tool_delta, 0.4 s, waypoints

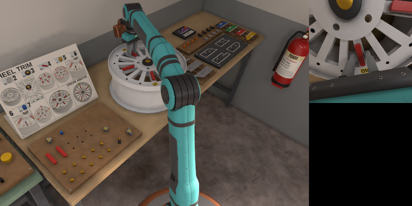R -63 752 1160, 0 100 0, -65 0 -76, 28. Base. Camera 919, 6 70 71, 100 -8 0

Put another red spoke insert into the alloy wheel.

R504516469500500499500 B500500500
